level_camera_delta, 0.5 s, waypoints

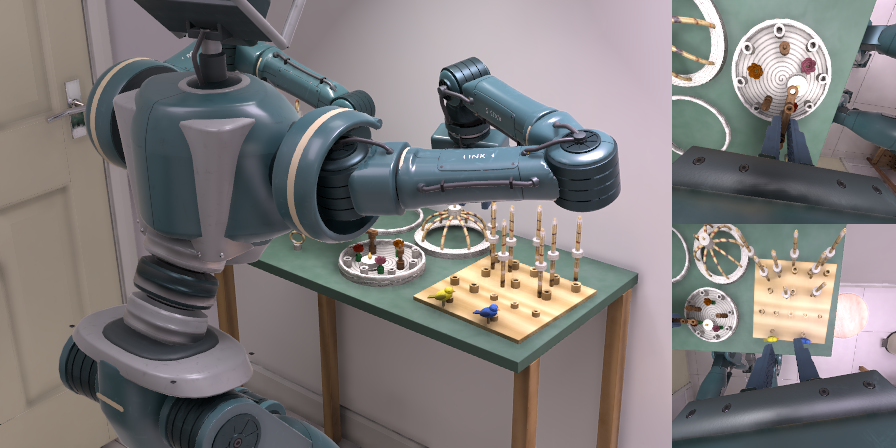R 195 656 1530, 11 97 20, 89 0 -47, 27. L 8 780 1735, 0 100 0, -73 0 -68, 10. Base. Camera 864, -2 41 91, 100 4 0

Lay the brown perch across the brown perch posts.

R500500500500500500500 L549506486500514500499 B500500500
